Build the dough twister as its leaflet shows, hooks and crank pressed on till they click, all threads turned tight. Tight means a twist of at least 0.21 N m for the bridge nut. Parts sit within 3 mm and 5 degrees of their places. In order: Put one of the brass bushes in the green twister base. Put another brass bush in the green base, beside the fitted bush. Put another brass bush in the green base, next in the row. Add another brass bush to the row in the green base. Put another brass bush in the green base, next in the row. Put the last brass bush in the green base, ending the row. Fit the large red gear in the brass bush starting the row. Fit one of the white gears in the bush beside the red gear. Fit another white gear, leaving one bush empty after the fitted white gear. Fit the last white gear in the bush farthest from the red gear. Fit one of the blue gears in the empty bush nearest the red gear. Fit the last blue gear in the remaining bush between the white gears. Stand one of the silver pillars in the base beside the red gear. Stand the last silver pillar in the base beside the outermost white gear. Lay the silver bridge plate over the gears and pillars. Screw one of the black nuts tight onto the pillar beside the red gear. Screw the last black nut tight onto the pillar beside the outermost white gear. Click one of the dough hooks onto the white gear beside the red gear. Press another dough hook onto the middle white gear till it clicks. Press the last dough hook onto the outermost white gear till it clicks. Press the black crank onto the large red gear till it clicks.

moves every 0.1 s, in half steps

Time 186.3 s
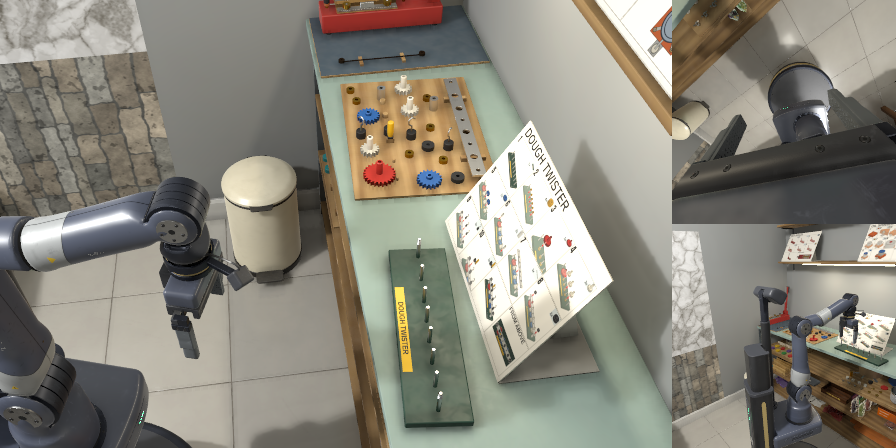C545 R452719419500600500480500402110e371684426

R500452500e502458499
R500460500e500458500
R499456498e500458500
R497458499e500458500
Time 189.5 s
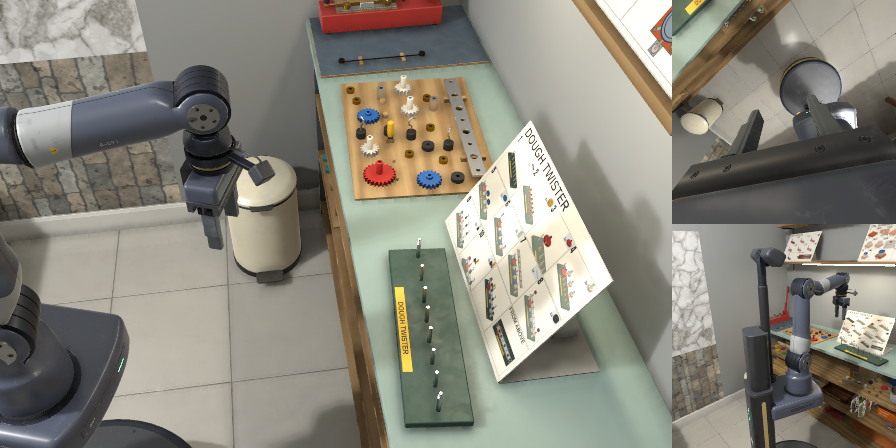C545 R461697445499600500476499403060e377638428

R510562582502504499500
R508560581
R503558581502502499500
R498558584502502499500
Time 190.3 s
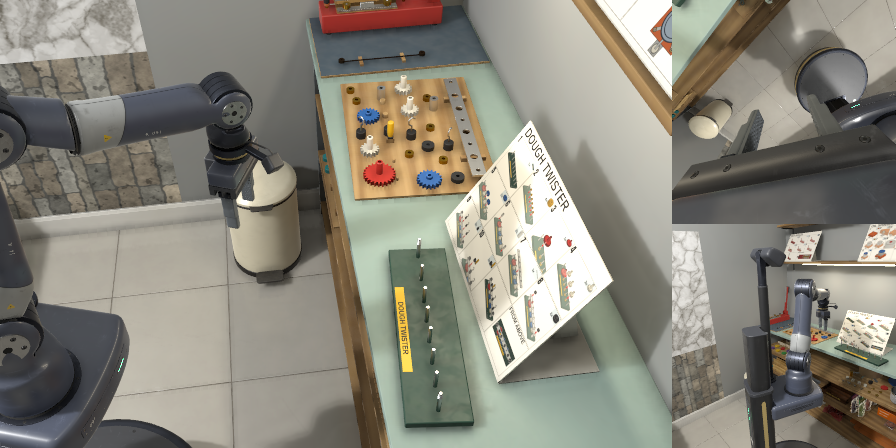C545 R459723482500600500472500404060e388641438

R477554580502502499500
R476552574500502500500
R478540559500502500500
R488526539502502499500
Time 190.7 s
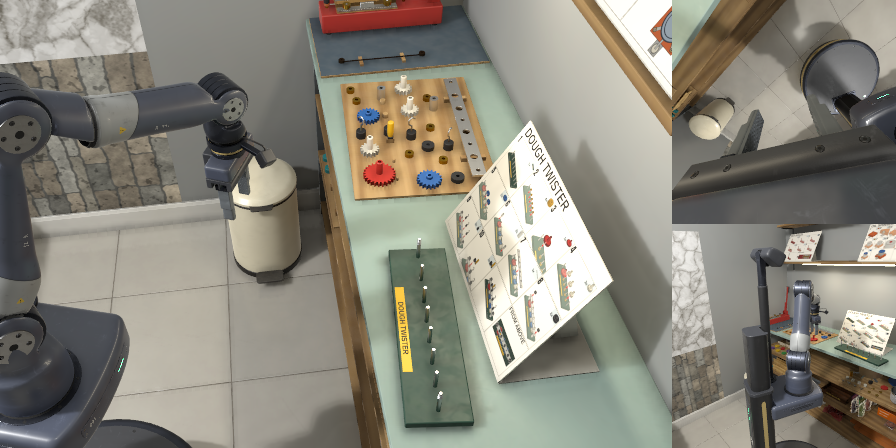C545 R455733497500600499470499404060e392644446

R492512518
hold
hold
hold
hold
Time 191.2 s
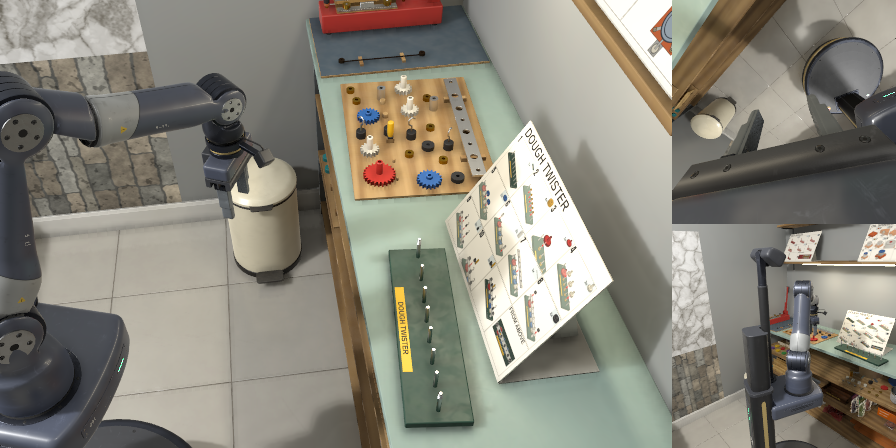C545 R454734498500600500470500405060e393644447

hold
hold
R500498496
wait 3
B501502501
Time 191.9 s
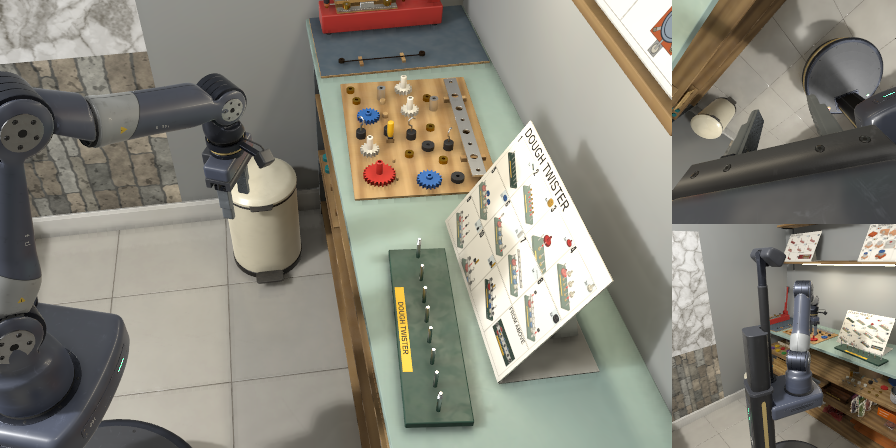C545 R454734498500600500470500405060e393644447

B504506503
B508513505
B512521508
B516528512
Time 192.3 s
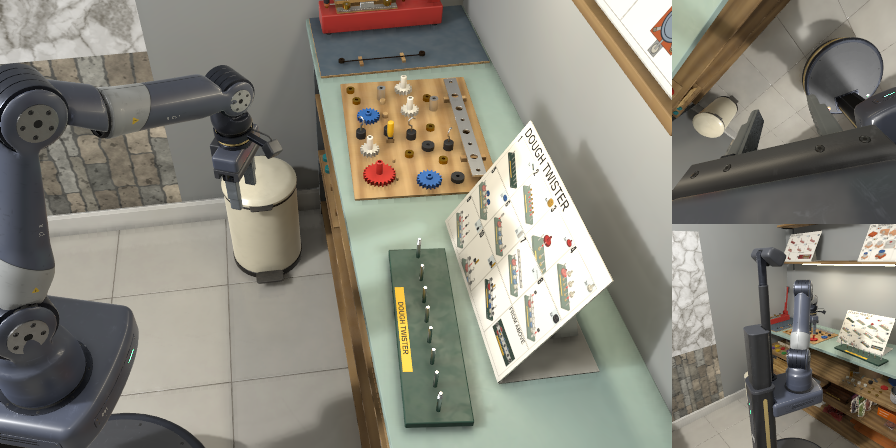C545 R458734506500600500472500404060e397644452

B520535514
B523540516
R500498500 B526545519
B528550521
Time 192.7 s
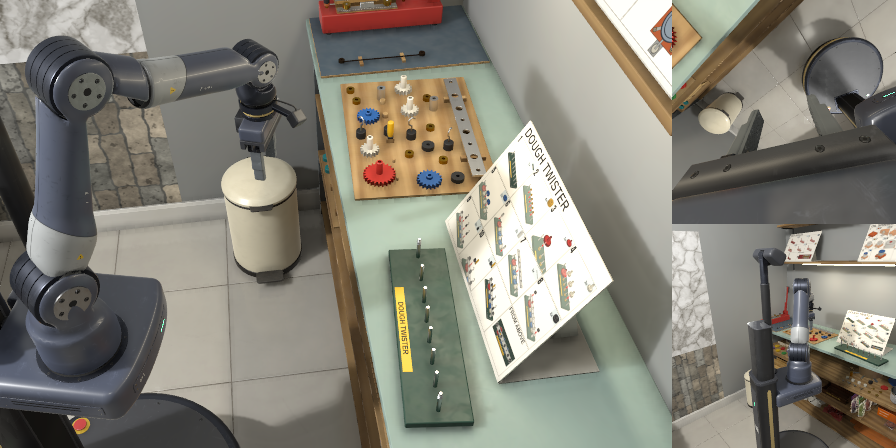C545 R466734524500600500476500403060e408644469

B531555522
B533557524
B534559525
B534561525
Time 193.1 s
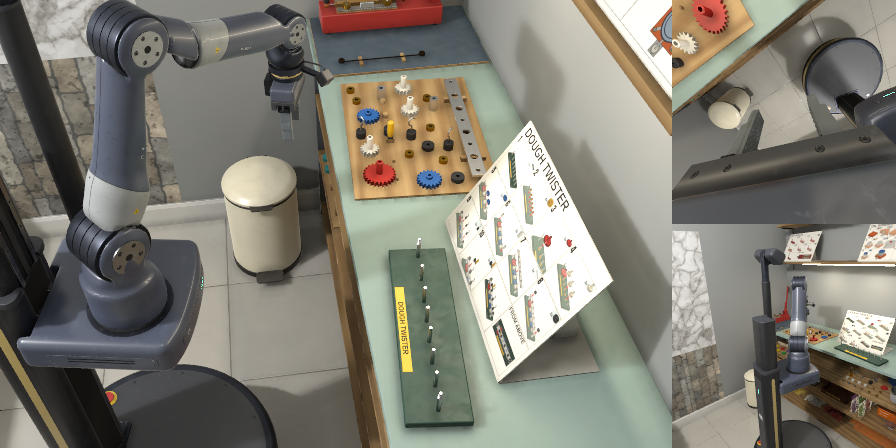C545 R479734558500600500484500401060e423644495

B534561525
B534561525
B534560524
B533558524
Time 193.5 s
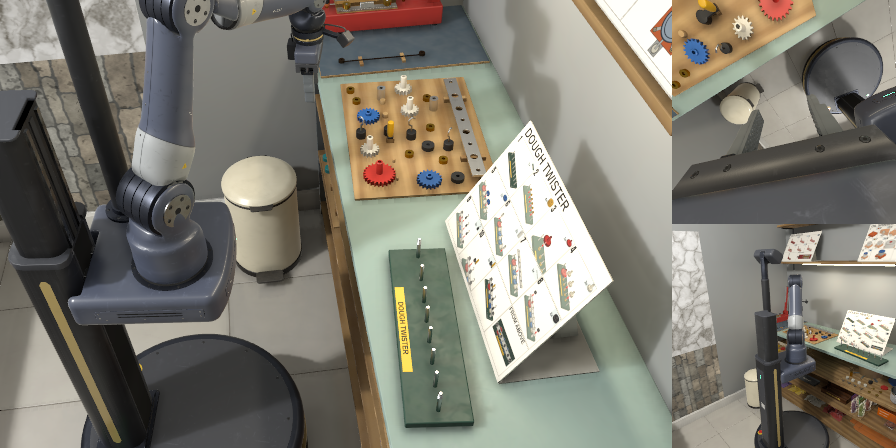C545 R488734590500600500492500400060e437644524

B531555523
B528550521
B526546519
B524541517
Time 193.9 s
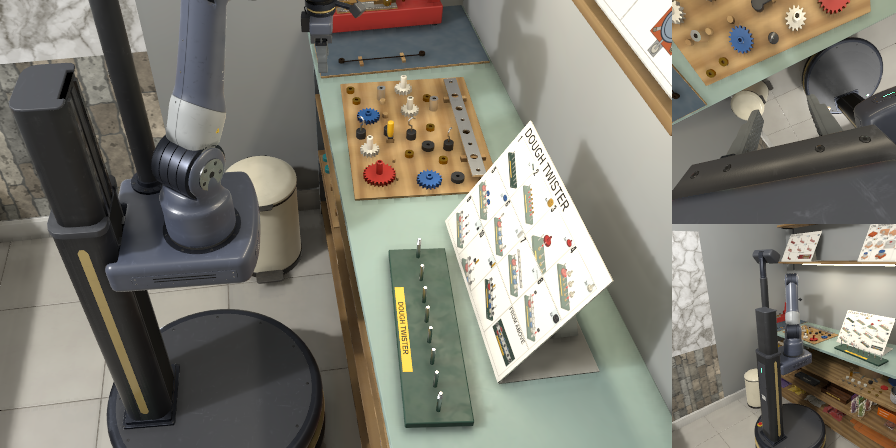C545 R493734617500600500498500400060e447644549

B521535514
B516528512
B512522509
B508515506
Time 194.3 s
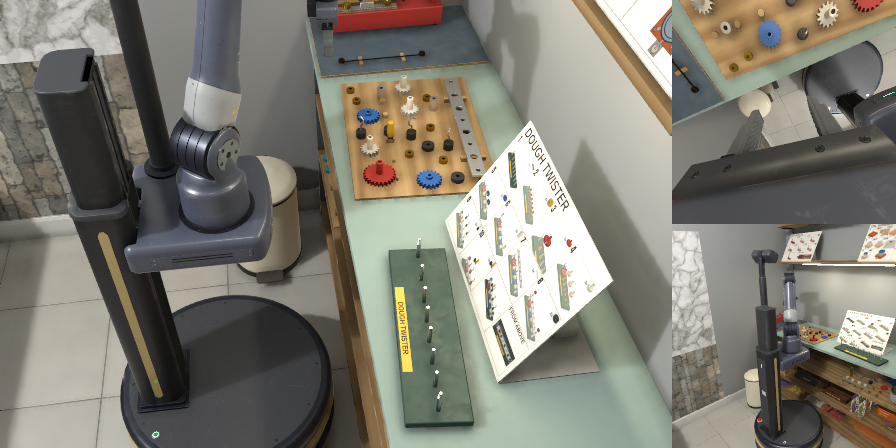C545 R495734632500600500501500400060e452644563

B505508503
hold
hold
hold
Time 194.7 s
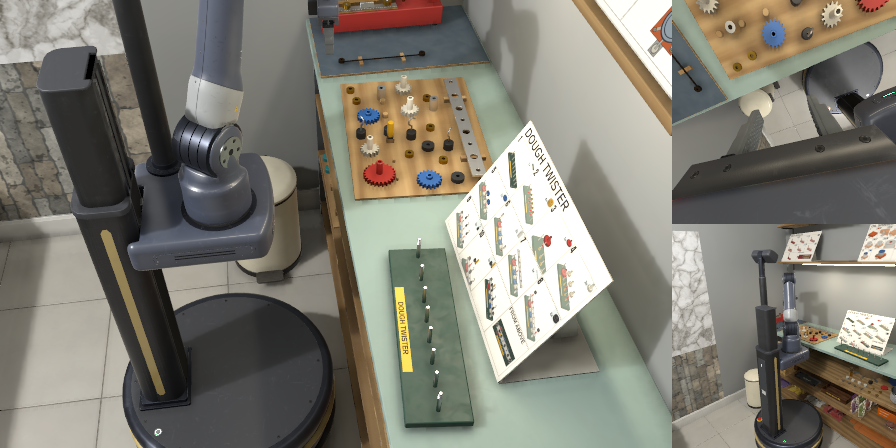C545 R496734633500600500502500400060e453644566

hold
hold
hold
R507506517500500500474
R517518537
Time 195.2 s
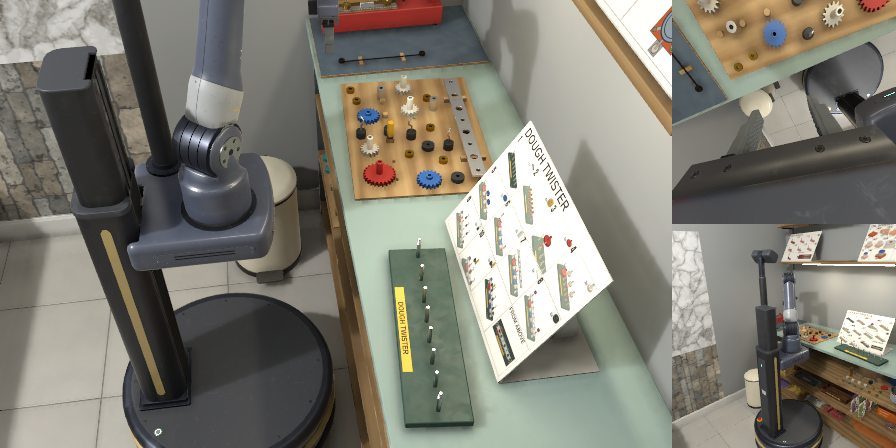C545 R496734635500600500502500400060e454645567

R525540555
R531560565
R531570570500498500500
R530574568
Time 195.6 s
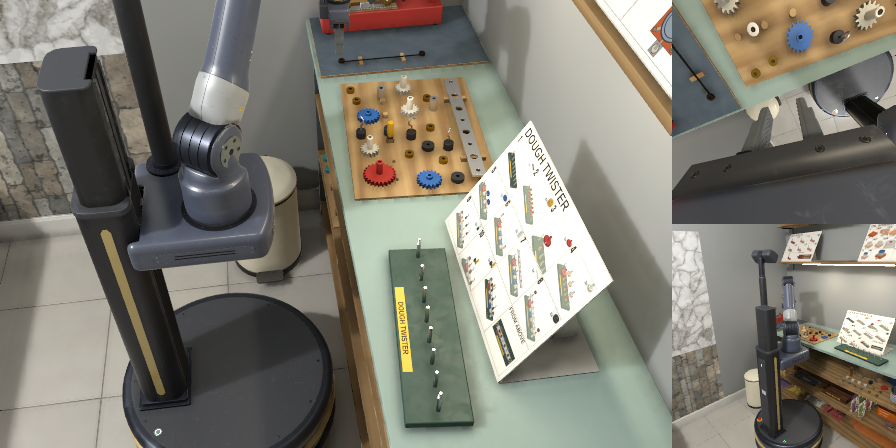C545 R502746648500600499502499400034e462654582

R527582563
R523590551
R519596540
R512594528
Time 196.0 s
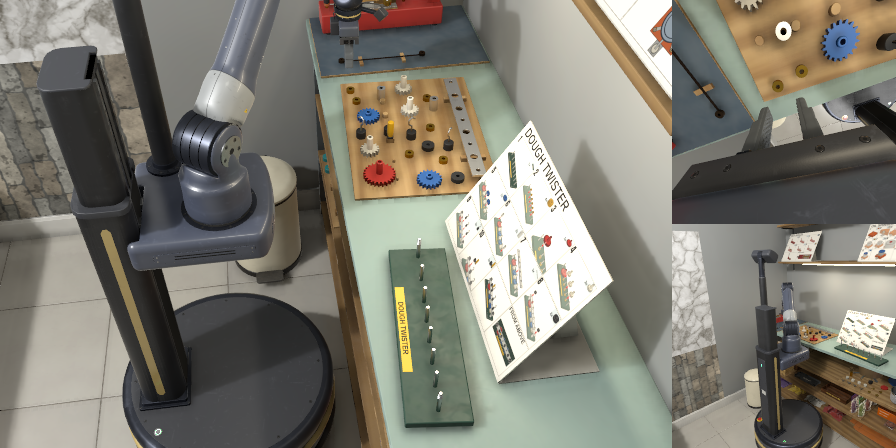C545 R508766660500600499502499400034e470667596

R506578515
R502552503503498501500
R500524500
R499506498502500499500
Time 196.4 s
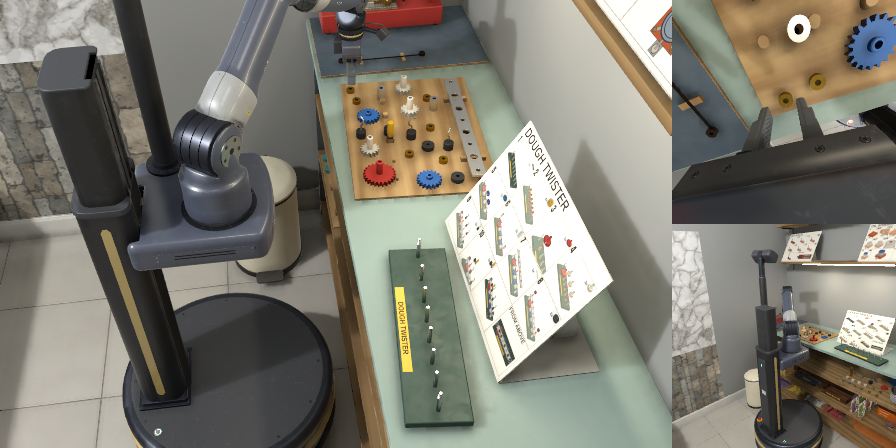C545 R509779662499600500503500400034e472674600

hold
hold
hold
R498518497
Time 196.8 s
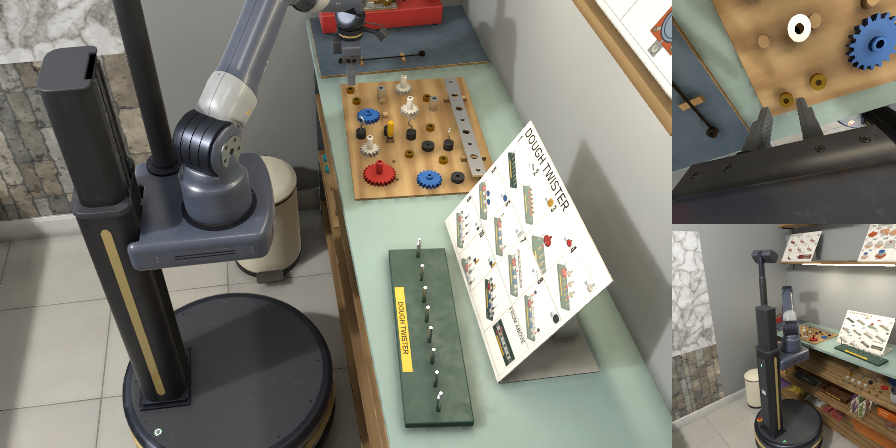C545 R508779662500600500503500400034e472673600

R497536495
R499542494
R500534496
R498520497
